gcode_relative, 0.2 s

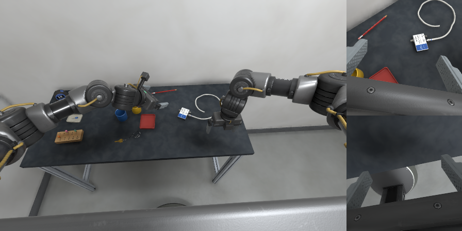R 489 -250 945, 0 0 -100, 0 -100 0, 110. L 619 43 1057, 58 -48 -66, -73 -67 -16, 110. Camera 122 -4 1620, 57 -3 -82, -6 -100 0

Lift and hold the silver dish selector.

T2 G91 G1 X-15.1 Y12.3 Z-2.1 A9.1 B-3.9 C-14.5 S110.0
